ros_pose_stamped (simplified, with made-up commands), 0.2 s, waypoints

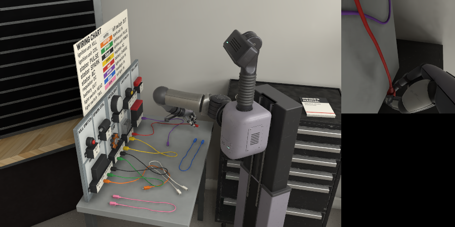R -8 -533 46, -42 53 -74, -78 -62 0, 3, tips 13 28 104, 14 49 105, 5 38 53, -8 36 47. Base. Camera 836 1043 1122, -35 -80 -49, -91 40 -1
pose: {position: {x: -0.0077, y: -0.5326, z: 0.0463}, orientation: {x: -0.840, y: 0.405, z: 0.326, w: 0.158}}
gripper: {position: 0.0031}
thumb: {thumb_x: 0.0128, thumb_y: 0.0275, thumb_z: 0.1043}
index: {index_x: 0.0142, index_y: 0.0486, index_z: 0.1053}
middle: {middle_x: 0.0054, middle_y: 0.0380, middle_z: 0.0526}
ring: {ring_x: -0.0083, ring_y: 0.0358, ring_z: 0.0471}
base: {forward: 0.0000, left: 0.0000, turn_left: 0.000}

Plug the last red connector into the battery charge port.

pose: {position: {x: 0.0112, y: -0.5383, z: 0.0838}, orientation: {x: -0.775, y: 0.540, z: 0.258, w: 0.202}}
gripper: {position: 0.0000}
thumb: {thumb_x: 0.0148, thumb_y: 0.0405, thumb_z: 0.1003}
index: {index_x: 0.0162, index_y: 0.0356, index_z: 0.1003}
middle: {middle_x: 0.0054, middle_y: 0.0380, middle_z: 0.0525}
ring: {ring_x: -0.0082, ring_y: 0.0359, ring_z: 0.0470}
base: {forward: 0.0001, left: 0.0000, turn_left: 0.000}
